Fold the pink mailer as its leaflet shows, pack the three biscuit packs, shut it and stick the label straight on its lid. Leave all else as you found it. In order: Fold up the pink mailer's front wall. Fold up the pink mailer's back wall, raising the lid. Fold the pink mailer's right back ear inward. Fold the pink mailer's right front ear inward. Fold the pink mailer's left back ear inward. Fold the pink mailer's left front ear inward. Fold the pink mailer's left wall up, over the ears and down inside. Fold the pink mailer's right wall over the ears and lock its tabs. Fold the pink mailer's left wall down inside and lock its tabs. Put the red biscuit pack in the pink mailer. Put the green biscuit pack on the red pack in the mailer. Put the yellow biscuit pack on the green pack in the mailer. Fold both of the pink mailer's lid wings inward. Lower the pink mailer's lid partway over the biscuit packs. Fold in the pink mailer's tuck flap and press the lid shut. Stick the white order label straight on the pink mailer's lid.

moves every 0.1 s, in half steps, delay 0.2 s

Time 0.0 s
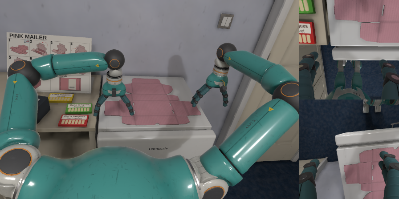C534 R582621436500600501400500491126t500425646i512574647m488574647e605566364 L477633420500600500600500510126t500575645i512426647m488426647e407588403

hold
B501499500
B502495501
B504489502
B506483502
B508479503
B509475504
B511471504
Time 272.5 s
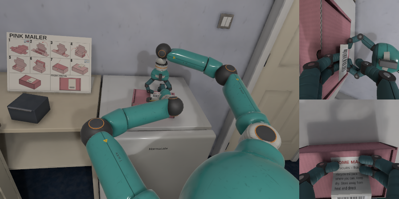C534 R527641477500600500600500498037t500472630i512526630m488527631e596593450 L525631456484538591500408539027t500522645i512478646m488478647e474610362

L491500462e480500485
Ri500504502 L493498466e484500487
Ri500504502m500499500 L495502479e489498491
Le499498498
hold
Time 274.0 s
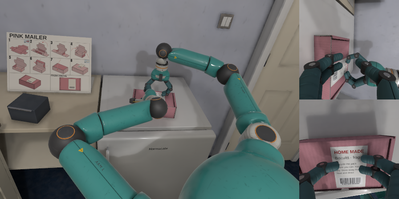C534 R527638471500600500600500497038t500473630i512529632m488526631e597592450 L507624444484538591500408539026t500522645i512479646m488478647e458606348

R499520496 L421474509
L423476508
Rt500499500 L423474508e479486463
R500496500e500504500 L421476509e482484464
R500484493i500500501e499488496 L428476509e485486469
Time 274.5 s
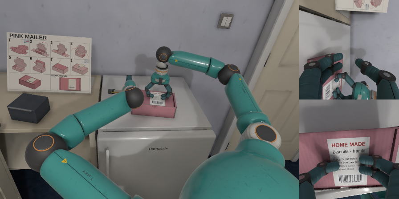C534 R527641468500600500600500497036t500473630i512526630m488526631e599592450 L486617446484538591500408539026t500522645i512479646m488478647e450603336

R499482474 L455486505
R499488454
R499502454 L500500500
R500510468
R498518484
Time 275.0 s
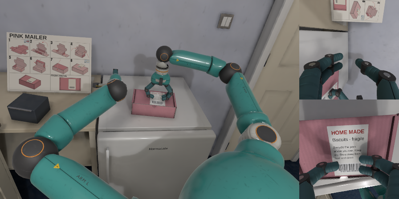C534 R527638461500600500600500497037t500472630i512527631m488526631e600590450 L474613447484538591500408539026t500522645i512479646m488478647e447600330

R499522496
R500516500
hold
hold
Rt500501500
Rm500501500
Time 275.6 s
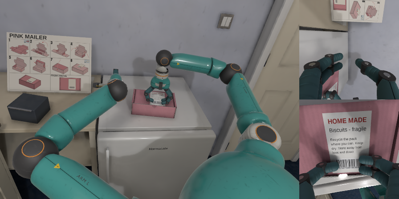C534 R526641458500600500600500497037t500472629i512526630m488526631e600591450 L474613447484538591500408539026t500522645i512479646m488478647e447600330

Ri500501501
L500502503
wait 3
R500490500t500500501i500501502
R506470501
R530440501
R559422500i500499499
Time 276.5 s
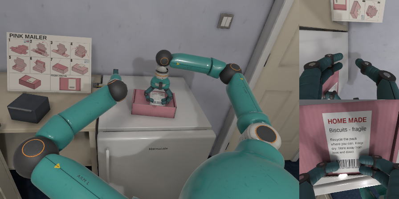C534 R526641458500600500600500497037t500473629i512527631m488527630e600591450 L474613447484538591500408539026t500522645i512479646m488478647e447601330

R583426500
R597444503t500500499
R603456504
R608462505e591494480
R610464503e592496474
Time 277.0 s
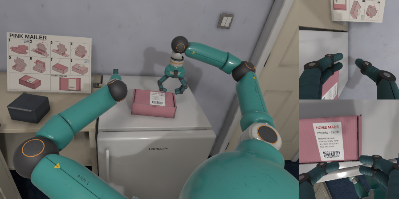C534 R543624458500600500600500497037t500473630i512527631m488527631e615586448 L474613447484538591500408539026t500522645i512479646m488478647e447601330

R603468504
R563480502
R520494501
hold
R498500501
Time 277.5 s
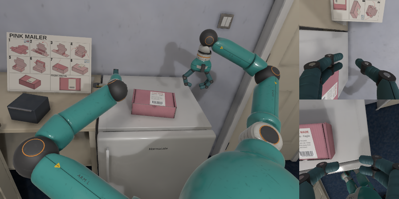C534 R569615459499600500600501497037t500473629i512526631m488527631e636586443 L474613447484538591500408539026t500522645i512479646m488478647e447600330

hold
hold
hold
hold
hold
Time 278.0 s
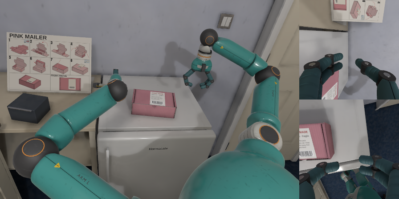C534 R569615459500600500600500497037t500473629i512526631m488527631e636586443 L474613447484538591500408539026t500522645i512479646m488478647e447600330

hold
hold
hold
hold
hold
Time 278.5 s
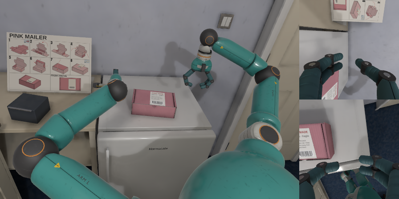C534 R569615459500600500600500497037t500473629i512526631m488527631e636586443 L474613447484538591500408539026t500522645i512479646m488478647e447600330

hold
hold
hold
hold
hold
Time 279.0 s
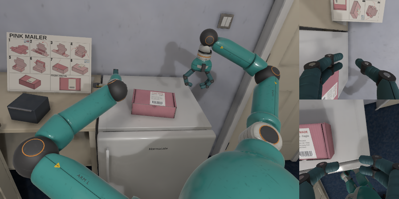C534 R569615459500600500600500497037t500473629i512526631m488527631e636586443 L474613447484538591500408539026t500522645i512479646m488478647e447600330

done
